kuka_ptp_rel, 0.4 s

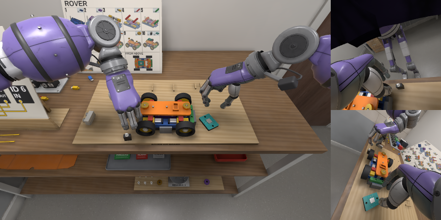R joints 116 60 -91 107 104 -52 -29, 494 -152 912, 0 1 -100, 35 94 1, 30, tips 15 24 124, 24 69 126, 6 69 126, -10 40 66. L joints 111 36 -85 88 120 -97 -98, 437 111 900, -3 0 -100, 88 47 -2, 22, tips 14 -28 124, 24 -65 125, 6 -65 125, -10 -41 66. Torso joints 380. Base. Head 0 50. Camera 179 0 1254, 64 0 -77, 0 -100 0

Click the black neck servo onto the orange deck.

R: PTP_REL {A1 -2.95, A2 -2.16, A3 2.64, A4 -8.76, A5 10.69, A6 -9.49, A7 -24.40}
R: GRIP(30.3)
L: PTP_REL {A1 -0.05, A2 -2.11, A3 -2.16, A4 1.42, A5 -3.26, A6 -5.94, A7 -11.06}
